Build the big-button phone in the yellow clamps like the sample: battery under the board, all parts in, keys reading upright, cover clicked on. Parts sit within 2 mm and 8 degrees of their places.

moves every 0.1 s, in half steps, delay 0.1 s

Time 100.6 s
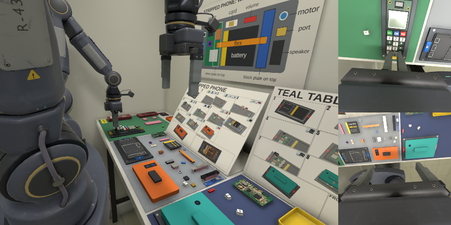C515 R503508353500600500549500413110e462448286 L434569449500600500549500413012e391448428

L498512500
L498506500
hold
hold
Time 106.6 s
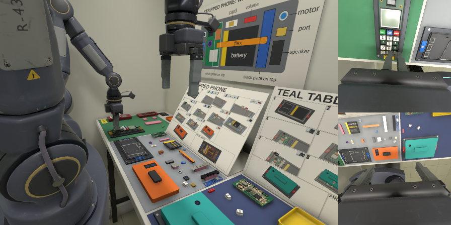C515 R503508353500600500549500413110e462448286 L436570445500600500549500413012e393448428

L498506498
hold
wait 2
L500500500500500500506
hold
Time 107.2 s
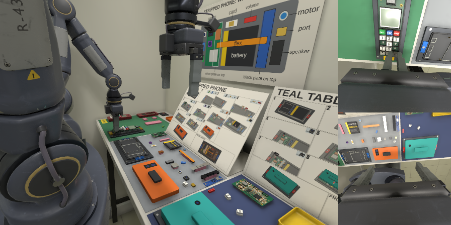C515 R503508353500600500549500413110e462448286 L436572445500600500549500413012e395448429

hold
hold
hold
hold
hold
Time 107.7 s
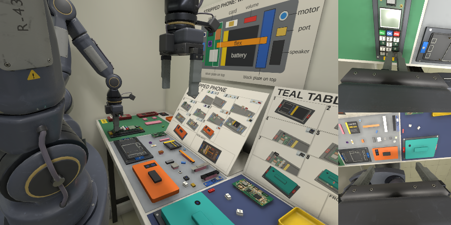C515 R503508353500600500549500413110e462448286 L436572445500600500549500413013e395448429

hold
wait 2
R502520500500498500460 L498478498
R506546501500496500460 L498456502
R510580503500494500460 L504430520500500498500
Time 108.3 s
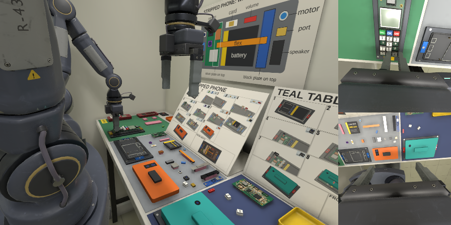C515 R504511353500600500550500413110e463448287 L436569445500600500549500413018e390448427

R517608507500490498500 L512420545
R521628508500488498460 L523440580
R523634508500488500460 L529474612
R523636510502490500460 L533496630
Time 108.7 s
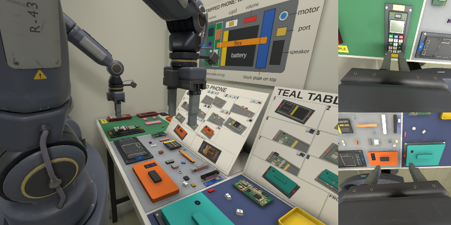C515 R507530354500600499555499416067e467447292 L438556454501600500549500413018e385448424

R521636508502490500467 L533500632
R515632507502492498500 L533500632
R510620503500494498500 L533500628
R504592502 L530500622
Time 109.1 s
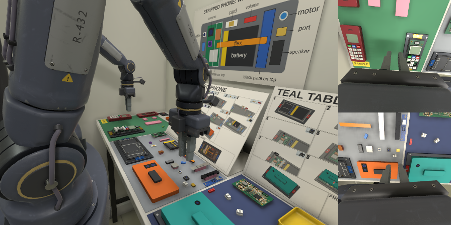C515 R511558356500600500560500420020e481450304 L445556481500600499549499413018e402451435

R500562498502498500500 L529504614
R498528498 L521512579
L512518543
L503512518
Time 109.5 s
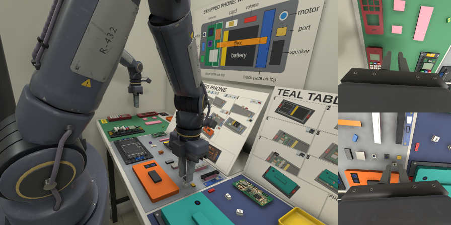C515 R512573357500600500562500422020e489454312 L451557503500600499549499413018e413459446

hold
hold
hold
L500498498
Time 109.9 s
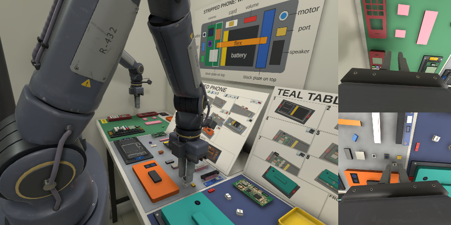C515 R512573356500600500562500422020e489454312 L451559506500600500549500413018e415461448

hold
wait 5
R498508498
R498516498
R500522498
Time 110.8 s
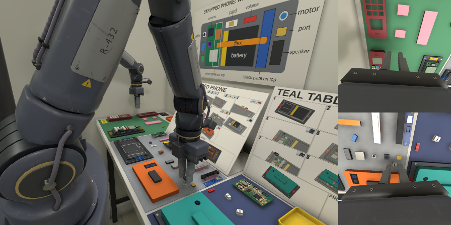C515 R512574356500600500562500422020e489454312 L451559506500600500549500413018e415461448

R500518498
R498512498
hold
hold
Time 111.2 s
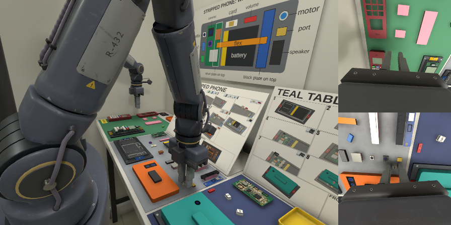C515 R512577356500600500562500421020e491455314 L451559506500600500549500413018e415461448

R500498498500500500490
hold
hold
hold
R500498498500500498497
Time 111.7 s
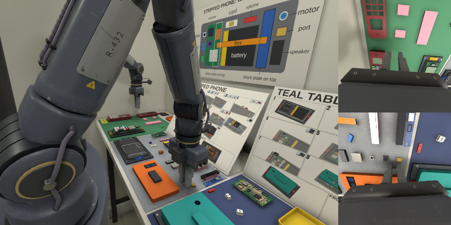C515 R512577356500600500562500421012e491455314 L451559506500600500549500413018e415461448

hold
hold
hold
R498480498
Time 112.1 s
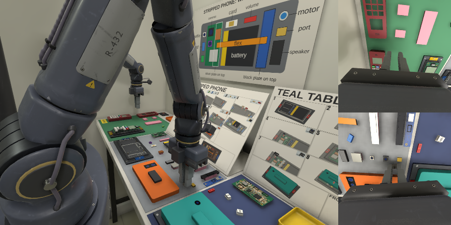C515 R512577356501600500562500422012e491455315 L451559506500600500549500413018e415461448

R496456504500498502500
R480436526500480500500
R460432551500456500500
R438454581500428500500
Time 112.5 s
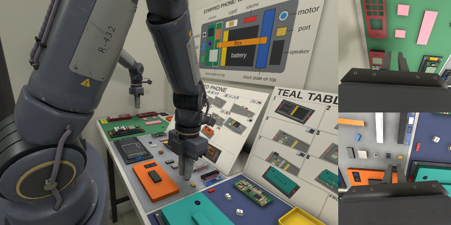C515 R510569358500600500566500425012e487453311 L451559506500600500549500413018e415461448

R426482600500412500500
R417498611500402500500
R417500611500404500500
R417500609500406502500
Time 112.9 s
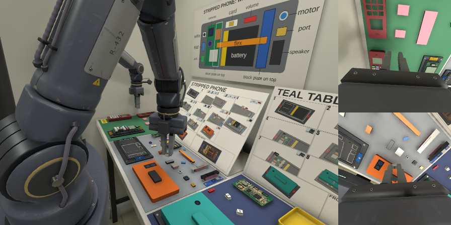C515 R496563378501600500596499474012e487453319 L451559506500600500549500413018e415461448

R417500611500404502500
R415500613500402500500
R417500611502404500500
R419498609502404500500
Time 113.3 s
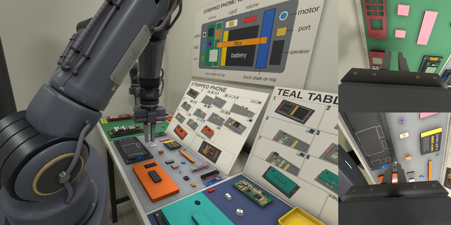C515 R479564401500600499591500541012e490460338 L451559506500600500549500413018e415461448

R419498607502404500500
R415500611500402500500
R419500609500404500500
R417500611502402502500
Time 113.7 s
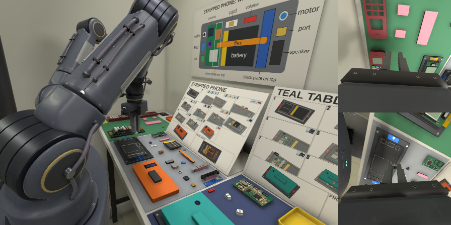C515 R462564424500600499545501589012e487470358 L451559506500600500549500413018e415461448

R417498611502404502500
R421502607502408500500
R428508596502416500500
R451520564502442500500
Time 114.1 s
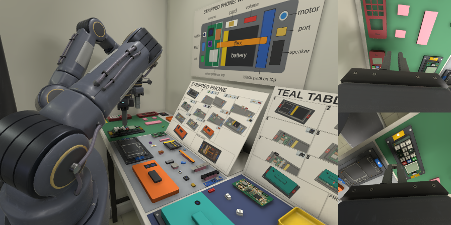C515 R443564449500600499471501596012e473489381 L451559506500600500549500413018e415461448

R475528534502468500500
R493520511502488500500
R498506502
R500498498502500500500
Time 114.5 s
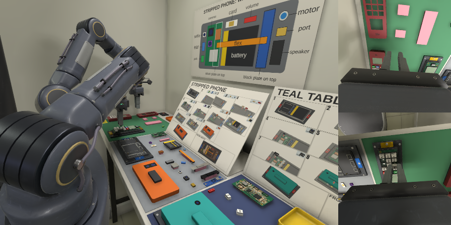C515 R438569456500600499452501587012e468494385 L451559506500600500549500413018e415461448

hold
hold
hold
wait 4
R500504496
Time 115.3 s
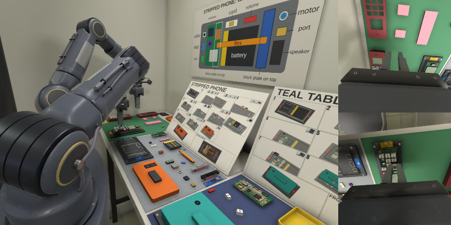C515 R438569456500600500452500588012e469494385 L451559506500600500549500413018e415461448

R500512496
R500514498
R498512498
R498506498
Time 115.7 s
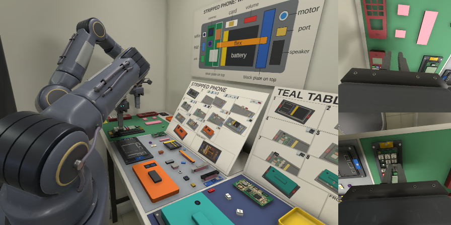C515 R438571456500600500452500588012e469495386 L451559506500600500549500413018e415461448

hold
hold
R500498496500500500506
hold
hold
R500498498
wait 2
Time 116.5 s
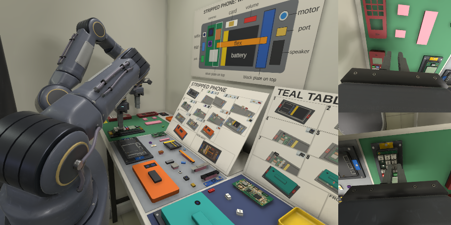C515 R438572456500600500452500588012e469495386 L451559506500600500549500413018e415461448

hold
hold
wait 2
R502480496
R509464487502500500503e515484489
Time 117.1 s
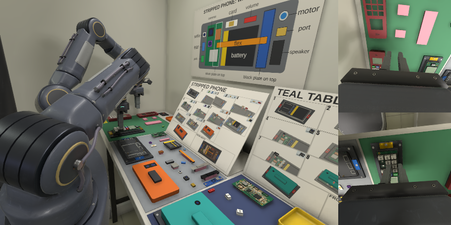C515 R438572456500600499452501588018e469495386 L451559506500600500549500413018e415461448

R535464459502502500500
R562480427500504500500
R583490407500506500500
R588496398500506500500
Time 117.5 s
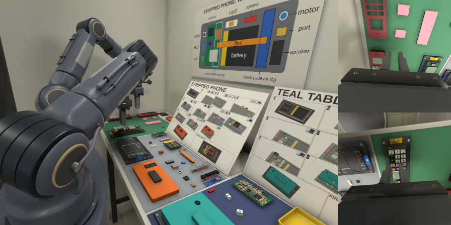C515 R445566448500600500453500588021e477488379 L451559506500600500549500413018e415461448

R594498396500506500500
R590498396498506500500e577468409
R592498396498506500500
R592500396498506500500
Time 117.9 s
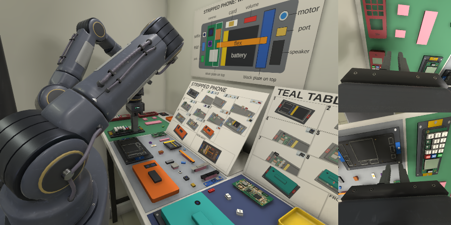C515 R465566426500600500457500590021e498477356 L451559506500600500549500413018e415461448

R592500396500506500500
R590498396500506500500
R590498396498506500500
R588498398498506500500
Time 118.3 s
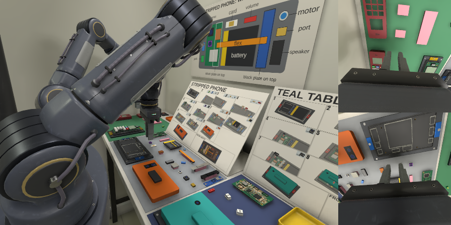C515 R482566407500600501460499592021e505473340 L451559506500600500549500413018e415461448

R590500398498506500500
R592500394500506500500
R590500396500506500500
R590498396500506500500e496494404
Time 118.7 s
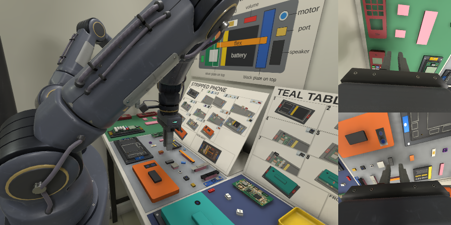C515 R501566387500600500464500593021e508469319 L451559506500600500549500413018e415461448

R592498398498506500500e493496412
R590498398498506498500e487498421
R590498398500506498500e484498429
R588502398500506500500
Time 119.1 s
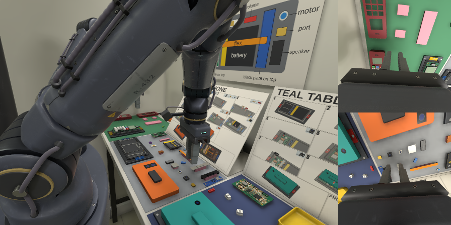C515 R520566367500600500468500595021e506468300 L451559506500600500549500413018e415461448

R582510405500506500500
R571522416500506500500
R548532444
R522536474
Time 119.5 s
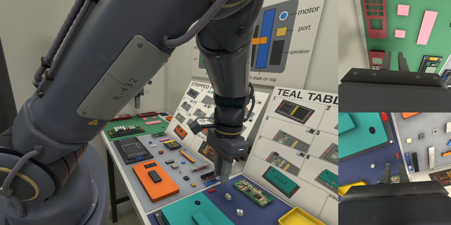C515 R538569346499600501473499596021e505470287 L451559506500600500549500413018e415461448

R504524496498500498500
hold
hold
hold
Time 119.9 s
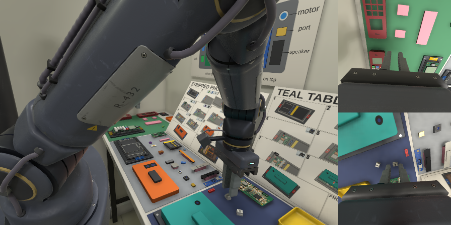C515 R540573345500600500473500596021e506471288 L451559506500600500549500413018e415461448

hold
hold
hold
R498500500
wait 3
R498508500
R500518500
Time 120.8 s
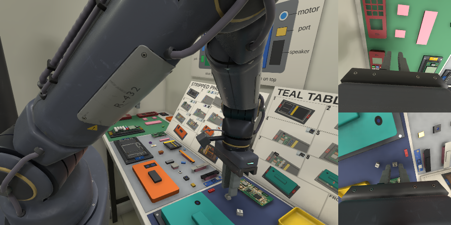C515 R540573345500600500473500596021e507471288 L451559506500600500549500413018e415461448

R500522500
R500518500
hold
hold
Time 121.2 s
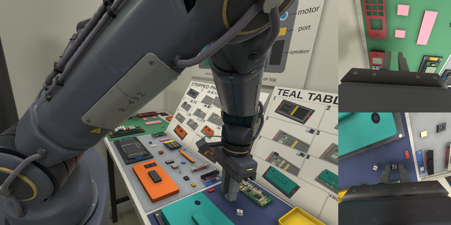C515 R540577345500600500473500596021e508473289 L451559506500600500549500413018e415461448

hold
R498500498502500500489
hold
hold
R500498500
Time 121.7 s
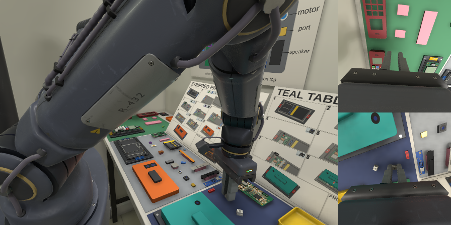C515 R540577345500600500473500596012e508473289 L451559506500600500549500413018e415461448

R500498500500500500497
hold
hold
R498480498
R494458502500502500500
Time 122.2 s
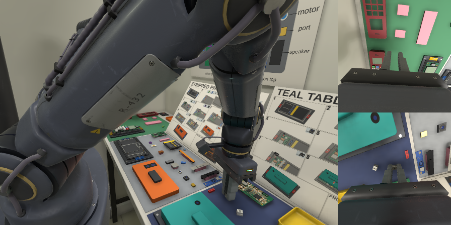C515 R540577345500600500473500596012e508473289 L451559506500600500549500413018e415461448

R481436518500514500500
R461430539500532500500
R437450565500552500500
R417476587500570500500
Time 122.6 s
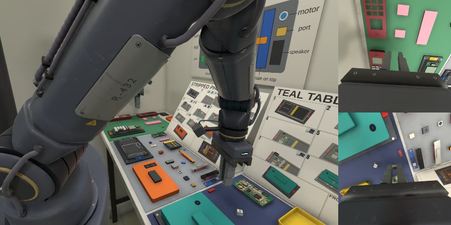C515 R535565351500600501488499599012e502465292 L451559506500600500549500413018e415461448

R409496594498576500500
R408500596500578500500
R408500596500580500500
R408500596502580500500
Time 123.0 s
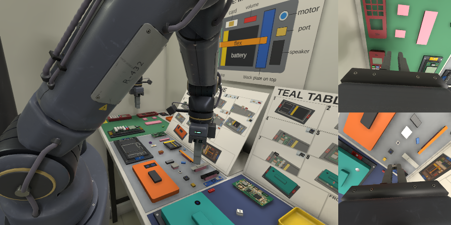C515 R516564370500600500539500592012e501463307 L451559506500600500549500413018e415461448

R406498598502580500500e495498589
R408498596502580502500
R410498596500580502500
R409498594500580500500
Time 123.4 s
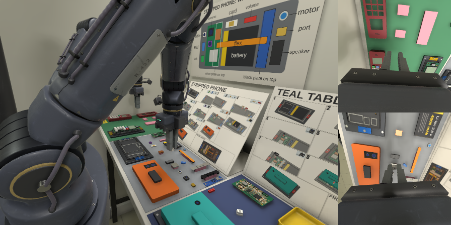C515 R500564387500600500578500563012e500462321 L451559506500600500549500413018e415461448

R409498594502578500500
R409498594502578500500
R410500596502578500500
R408500596502578500500
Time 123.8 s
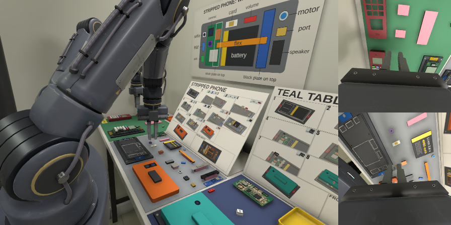C515 R481564407500600500599500512012e491462342 L451559506500600500549500413018e415461448

R409498594502578500500
R409498594502580500500
R409498594502580502500
R409500594502578502500
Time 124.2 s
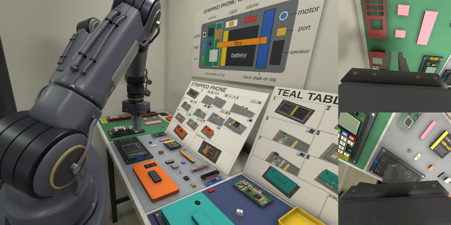C515 R462564427501600499591499458012e476466360 L451559506500600500549500413018e415461448

R413504589502574500500
R424510579500564500500
R450520550502544500500
R476528524502524500500
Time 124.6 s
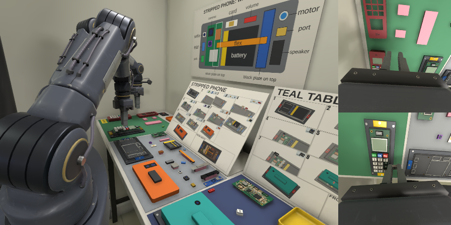C515 R443565447500600499554499416012e457476377 L451559506500600500549500413018e415461448

R495520506
hold
hold
hold
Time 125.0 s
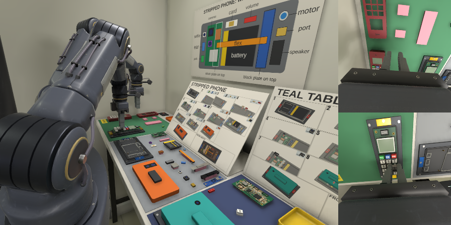C515 R441569449500600500549500413012e456478379 L451559506500600500549500413018e415461448

hold
hold
hold
R500498496
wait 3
R500504496
R502510496
R502514498
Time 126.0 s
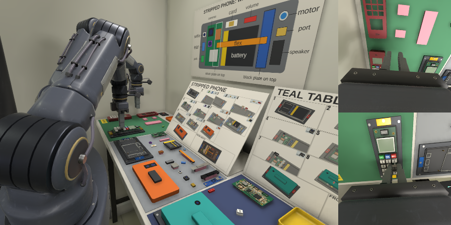C515 R441569448500600500549500413012e456478378 L451559506500600500549500413018e415461448

R500510498
hold
R500500496
hold
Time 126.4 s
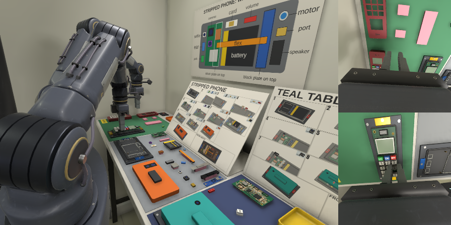C515 R442572448500600500549500413012e457479379 L451559506500600500549500413018e415461448

hold
R500498498500500500506
Re508506503
hold
hold
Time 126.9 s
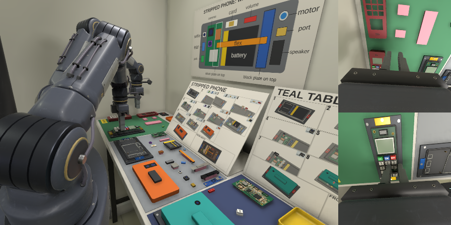C515 R442572448500600500549500413018e457479379 L451559506500600500549500413018e415461448

hold
hold
R502480496
R509462487500502500500
R535464457500508500500
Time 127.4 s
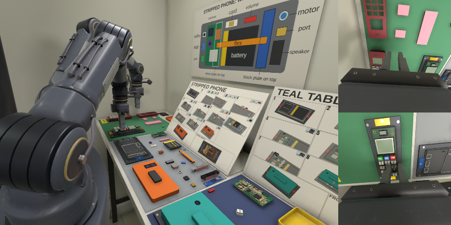C515 R442569448500600500549500413018e458478379 L451559506500600500549500413018e415461448

R562480423500516500500
R584492399500520500500
R587496392500520500500
R589498390500520500500
